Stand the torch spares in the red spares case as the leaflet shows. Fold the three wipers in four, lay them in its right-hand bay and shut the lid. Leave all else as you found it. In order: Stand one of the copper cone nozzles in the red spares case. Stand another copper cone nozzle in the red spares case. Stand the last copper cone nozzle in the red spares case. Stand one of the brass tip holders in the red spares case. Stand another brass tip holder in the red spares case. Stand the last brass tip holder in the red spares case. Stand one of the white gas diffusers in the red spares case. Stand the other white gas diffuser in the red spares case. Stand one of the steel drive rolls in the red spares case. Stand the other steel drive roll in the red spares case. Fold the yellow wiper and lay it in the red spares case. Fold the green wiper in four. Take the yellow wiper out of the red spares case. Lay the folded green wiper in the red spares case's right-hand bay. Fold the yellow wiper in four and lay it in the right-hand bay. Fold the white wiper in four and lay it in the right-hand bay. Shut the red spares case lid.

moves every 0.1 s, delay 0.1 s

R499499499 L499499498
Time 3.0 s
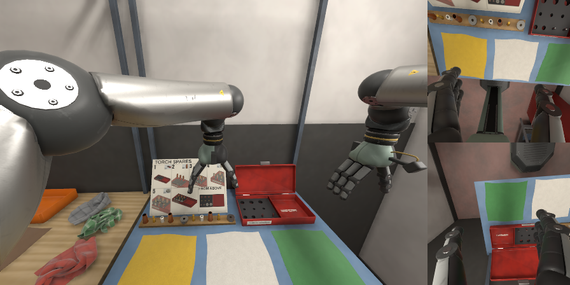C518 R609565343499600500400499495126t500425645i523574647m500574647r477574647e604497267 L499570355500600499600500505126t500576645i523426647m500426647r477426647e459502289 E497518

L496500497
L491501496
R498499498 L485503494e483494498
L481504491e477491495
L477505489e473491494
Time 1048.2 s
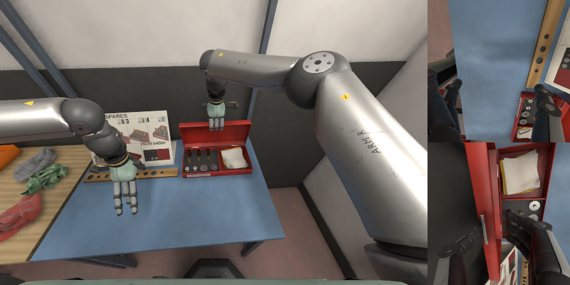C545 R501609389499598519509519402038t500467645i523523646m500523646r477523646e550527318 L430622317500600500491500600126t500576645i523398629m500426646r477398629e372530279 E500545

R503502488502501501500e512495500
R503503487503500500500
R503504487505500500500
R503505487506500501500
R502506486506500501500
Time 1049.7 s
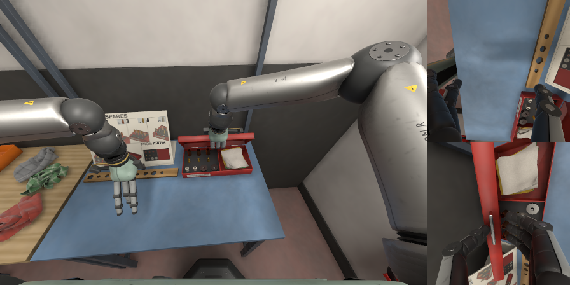C545 R503616371495586551507552415028t500475644i523521646m500521646r477521646e572525317 L430622317500600500491500600126t500576645i523398629m500426646r477398629e372530280 E500545

R502508488508500500500
R502508489507500500500t500502500i500497500m500497500r500497500
R502509489507500501500
R502509489508500501500t500502500
R502509490508500500500t500502500i500498500m500498500r500498500
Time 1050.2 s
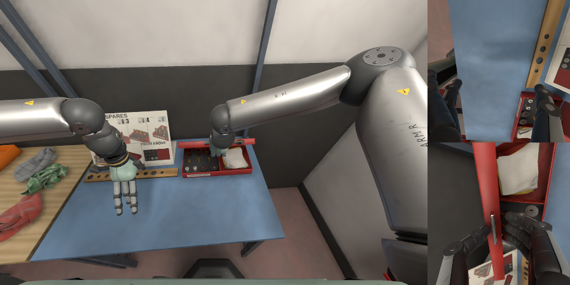C545 R504621365494577563507564423024t500477643i523519646m500519646r477519646e571527318 L430622317500600500491500600126t500576645i523398629m500426646r477398629e372530280 E500545

R501509491507500500500i500498500m500498500r500498500
R502509491508500501500t500502500
R502509490508500501500i500497499m500497499r500497499
R502508490508500501500t500502500
R502509490508500500500i500497500
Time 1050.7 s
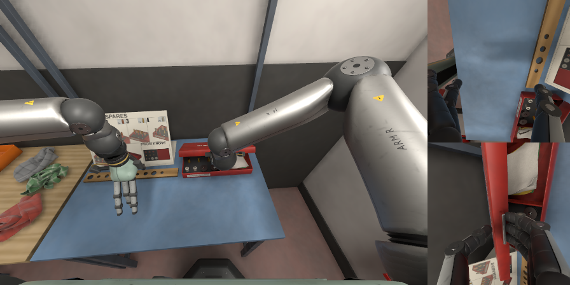C545 R504626361494567574506574433020t500479643i523517646m500517646r477517646e565532320 L430622317500600500491500600126t500576645i523398629m500426646r477398629e372530279 E500545

R502510491507500500500m500498500r500498500
R501510491507500501500i500498500m500498500r500498500e480511503
R501510492508500501500t500501500m500498500r500498500e475511502
R501509493508500501500i500498499m500497500r500498500e470509500
R501509493507500500500t500501500r500498500e470510499
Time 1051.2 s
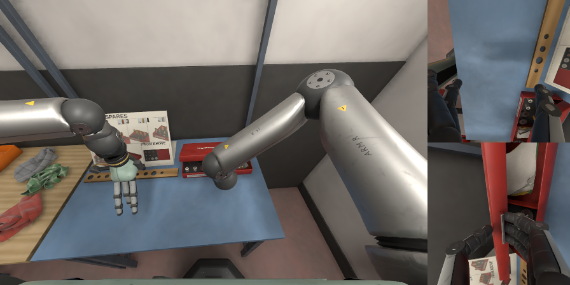C545 R504632357492556583505583444018t500481643i523516646m500516646r477516646e552538321 L430622317500600500491499600126t500576645i523398629m500426646r477398629e372530280 E500545

R501508494506500500500t500501500i500497500r500497500e471510498
R501508494506500501500t500501500e466505495
R501507495505500501500t500501500m500498499e458500490
R501506495505500500500t500502500i500497499m500497499r500497499e456498487
R501504496504500500500e461499486
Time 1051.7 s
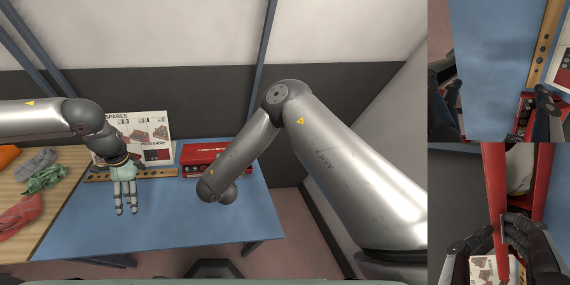C545 R504637354491547588504588454015t500482643i523515646m500515646r477515646e531540317 L430622317500600500491500600126t500576645i523398629m500426646r477398629e372530280 E500545

R501502498503501500500e472500489
R501501498502501500500t500501500e483500493
Re490500495
Rt500501500
Ri500497500
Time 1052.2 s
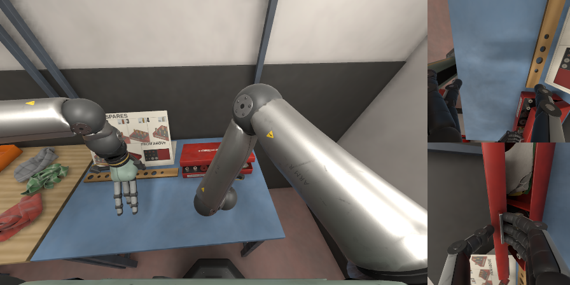C545 R505638354492543590504590457013t500483643i523514646m500514646r477514646e522540313 L430622317500600500491500600126t500576645i523398629m500426646r477398629e372530280 E500545

Rm500497500
Rr500497500
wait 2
Rt500496501i500503500m500503500r500503500
R502500499t500488501i500512500m500512500r500512500
Rt500482502i500513500m500513500r500513500
R501501500499500500500t500484501i500515500m500515500r500515500e512501506
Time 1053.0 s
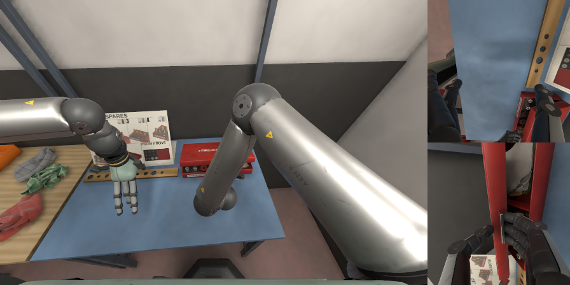C545 R505638354492543590504590457023t500479644i523520647m500520647r477520647e522540313 L430622317500600500491500600126t500576645i523398629m500426646r477398629e372530280 E500545

R501501500498500500500i500514499m500514499r500514499e517501508
R501501499498500500500i500511499m500511499r500511499e516501507
R501501499498500500500i500507499m500508499r500508499e515501506
R501502499498500500500i500503499m500503499e515501506
R501502499498499500500i500500499m500500499r500500499e516501506
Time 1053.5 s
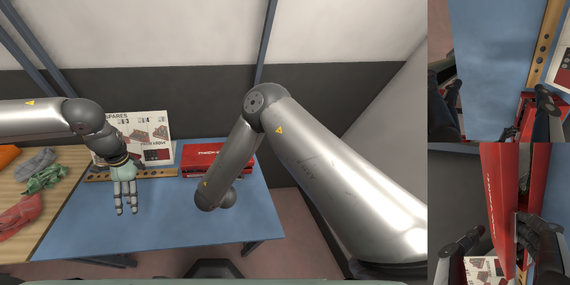C545 R505639354492546588504589454056t500466645i523539646m500539646r477539646e530541316 L430622317500600500491500600126t500576645i523398629m500426646r477398629e372530279 E500545

R501502499498499500500i500497500m500497500r500497500e517502506
R501502498498500500500i500495500m500495500r500496500e512500504
R501502498498500500500i500494500m500494500r500495500e510499503
R501502499498500500500i500494500m500494500r500494500e510500503
R501503499i500494500m500494500r500494500e513504504
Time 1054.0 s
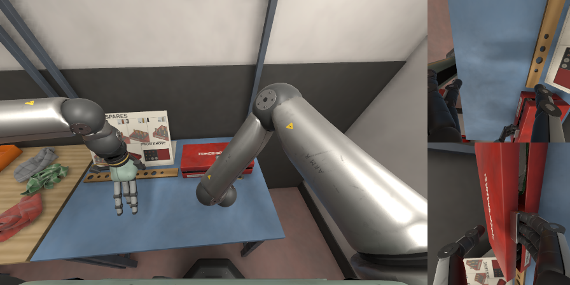C545 R505641355492550586505587451054t500465645i523537646m500537646r477537646e536542319 L430622317500600500491499600126t500576645i523398629m500426646r477398629e372530280 E500545

R501502499499500500500i500494500m500494500r500494500e512505504
R501502499499500500500i500495500e511503503
R501502499499500500500i500495500m500496500r500496500e507502502
R501503498499500500500m500496500e505501501
R501503498499500500500r500497500
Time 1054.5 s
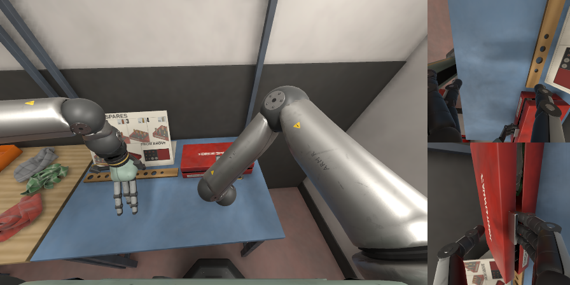C545 R505643355492552585505586449049t500465645i523532646m500533646r477533646e540544320 L430622317500600500491500600126t500576645i523398629m500426646r477398629e372530280 E500545

R501502498499500500500
R501502498499500500500i500498500m500498500
R501502499499500500500r500499500
R501503499499500500500i500499500m500499500e507500501
R501502499499500500500e510505503
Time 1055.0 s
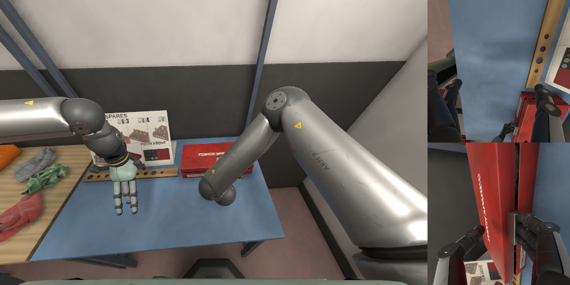C545 R505645355492553584505585447049t500465645i523532647m500532647r477532647e542545320 L430622317500600500491499600126t500576645i523398629m500426646r477398629e372530280 E500545

R501502498499500500500i500499500m500499500e513507503
R501502498r500499500e510506502
R501501498499500500500m500499500r500499500e506503502
R501501498i500499500m500499500r500501500e502499500
R501501498i500500499m500499500r500500499e501498499
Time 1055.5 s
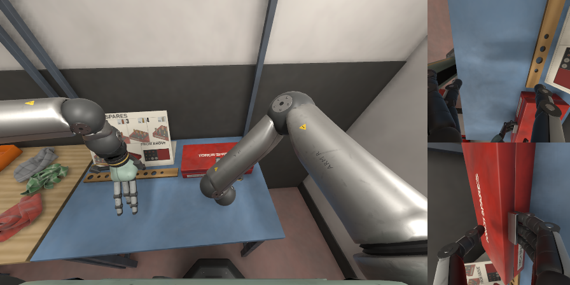C545 R505647355493555583505584445049t500465645i523532647m500532647r477532647e545548321 L430622317500600500491500600126t500576645i523398629m500426646r477398629e372530279 E500545

Rm500501500r500501500e501500500
R501501499i500501500
R501501499499500500500
hold
hold
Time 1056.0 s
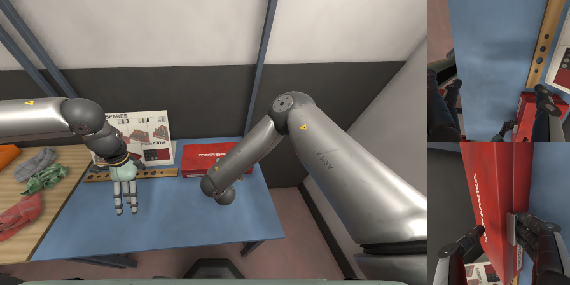C545 R505648355493556583505583445049t500465645i523533647m500533647r477533647e546547321 L430622317500600500491500600126t500576645i523398629m500426646r477398629e372530280 E500545

R501499496t500498500i500502500m500502500r500502500
R501498494t500495500i500505500m500505500r500505500
R501499493499500500500t500492500i500509500m500509500r500509500
R502499492498500500500t500489500i500511500m500511500r500511500
R503498490498500500500t500488500i500512500m500512500r500512500
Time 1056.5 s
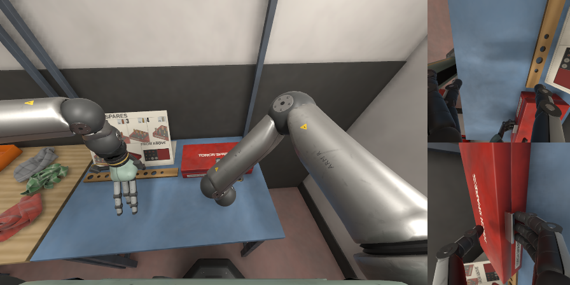C545 R505648353493557582505582443060t500461645i523538647m500538647r477539647e546547322 L430622317500600500491500600126t500576645i523398629m500426646r477398629e372530280 E500545

R503498488498500500500t500487500i500512500m500512500r500512500
R504498487497500500500t500487500i500512500m500512500r500512500
R504497486497500500500t500487500i500512500m500512500r500512500
R506494487496500500500t500487500i500512500m500512500r500512500
R507492487494500500500t500488500i500512500m500512500r500512500
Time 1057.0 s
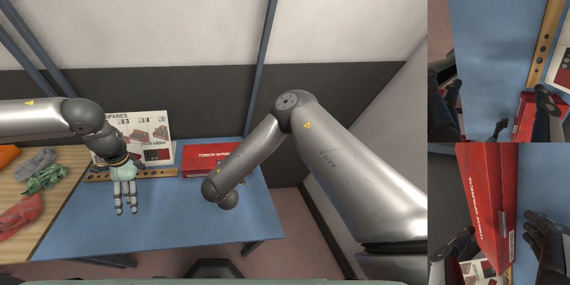C545 R506647347492561579506579439094t500444645i523556647m500556647r477556647e548546322 L430622317500600500491500600126t500576645i523398629m500426646r477398629e372530280 E500545

R508490487493500500500t500488500i500512500m500512500r500512500
R510490488493500499500t500489500i500509500m500512499r500511499
R510489489493500499500t500490500i500508500r500508500
R510488489494500499500i500505500m500505500r500505500
R510488489493500500500t500495500m500502500r500502500
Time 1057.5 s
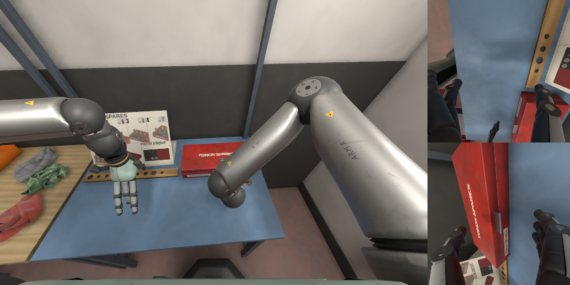C545 R511642341493571570507571430126t500427645i523572647m500573646r477573647e557537321 L430622317500600500491500600126t500576645i523398629m500426646r477398629e372530280 E500545

R510489489493500500500
R510489489493500499500t500499500
R510489489493500499500e519485495
R510488490493500500500
R511489491493500500500
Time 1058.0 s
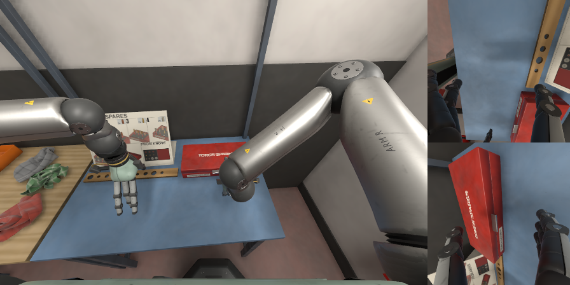C545 R516636335494579561508561421126t500424645i523574647m500574647r477574647e569529319 L430622317500600500491500600126t500576645i523398629m500426646r477398629e372530280 E500545

R512489493493500499500
R512489493492500499500
R512489493492501500500
R512489493492500500500
R512488494493500499500
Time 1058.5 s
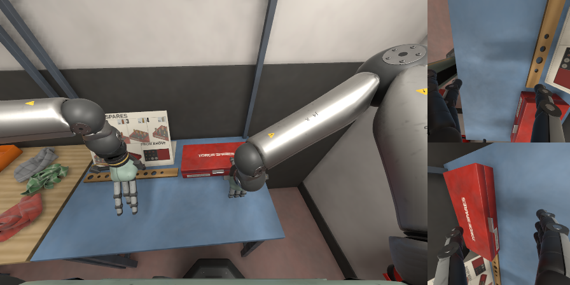C545 R522631331495587549508549413126t500424645i523574647m500574647r477574647e583524314 L430622317500600500491500600126t500576645i523398629m500426646r477398629e371530280 E500545

R513489494493500499500
R512489494492500499500
R512489494492500500500
R512489495493500500500
R511491495494500499500
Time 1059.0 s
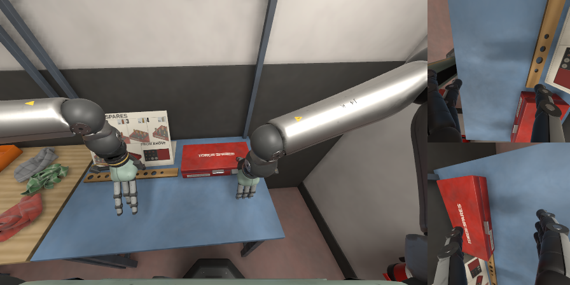C545 R529625328496593536509536407126t500424645i523574647m500574647r477574647e595520308 L430622317500600500491500600126t500576645i523398629m500426646r477398629e371530280 E500545

R509492496495500499500
R508493496495500500500
R507494496495501500500
R506494497496501499500
R505495497497500499500
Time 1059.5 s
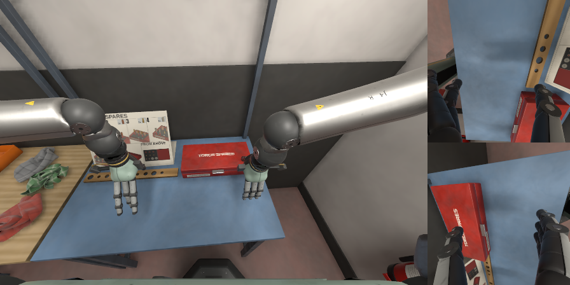C545 R533621326497596526509527404126t500424645i523574647m500574647r477574647e600519304 L430622317500600500491500600126t500576645i523398629m500426646r477398629e371530280 E500545

R503497497
R502498498
R501499499
hold
hold
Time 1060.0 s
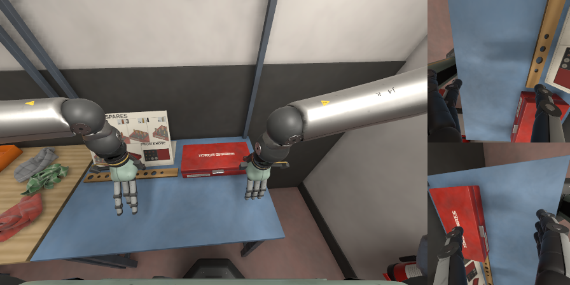C545 R534620326498597525509525404126t500424645i523574647m500574647r477574647e601518304 L430622317500600500491500600126t500576645i523398629m500426646r477398629e371530280 E500545

hold
hold
hold
hold
hold
